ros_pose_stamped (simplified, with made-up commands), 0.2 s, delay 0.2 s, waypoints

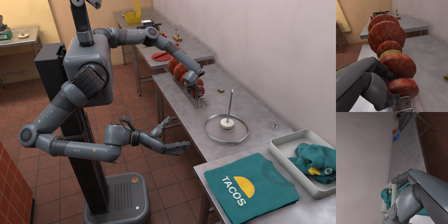R 360 -426 1200, 92 39 8, 38 -82 -42, 96, tips 17 -13 122, 29 106 123, 6 107 125, -18 107 121. L 651 303 899, 49 10 -87, 29 -95 5, 12, tips 17 -26 124, 25 -65 125, 6 -43 75, -13 -40 67. Base. Camera 225 -1040 1775, 13 78 -61, 98 -18 -2
right_pose: {position: {x: 0.3598, y: -0.4259, z: 1.1997}, orientation: {x: -0.677, y: 0.011, z: -0.674, w: 0.296}}
right_gripper: {position: 0.0960}
right_thumb: {thumb_x: 0.0168, thumb_y: -0.0127, thumb_z: 0.1219}
right_index: {index_x: 0.0291, index_y: 0.1059, index_z: 0.1235}
right_middle: {middle_x: 0.0056, middle_y: 0.1070, middle_z: 0.1246}
right_ring: {ring_x: -0.0180, ring_y: 0.1068, ring_z: 0.1211}
left_pose: {position: {x: 0.6511, y: 0.3034, z: 0.8988}, orientation: {x: -0.955, y: -0.150, z: -0.257, w: 0.012}}
left_gripper: {position: 0.0120}
left_thumb: {thumb_x: 0.0169, thumb_y: -0.0258, thumb_z: 0.1235}
left_index: {index_x: 0.0251, index_y: -0.0652, index_z: 0.1253}
left_middle: {middle_x: 0.0056, middle_y: -0.0434, middle_z: 0.0748}
left_ring: {ring_x: -0.0131, ring_y: -0.0402, ring_z: 0.0667}
base: {forward: 0.0000, left: 0.0000, turn_left: 0.000}

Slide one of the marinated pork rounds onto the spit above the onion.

right_pose: {position: {x: 0.3596, y: -0.4258, z: 1.1999}, orientation: {x: -0.677, y: 0.011, z: -0.674, w: 0.296}}
left_pose: {position: {x: 0.6512, y: 0.3034, z: 0.8989}, orientation: {x: -0.955, y: -0.150, z: -0.257, w: 0.012}}
left_gripper: {position: 0.0000}
left_thumb: {thumb_x: 0.0176, thumb_y: -0.0336, thumb_z: 0.1216}
left_index: {index_x: 0.0249, index_y: -0.0551, index_z: 0.1225}
left_middle: {middle_x: 0.0056, middle_y: -0.0433, middle_z: 0.0742}
left_ring: {ring_x: -0.0134, ring_y: -0.0406, ring_z: 0.0659}
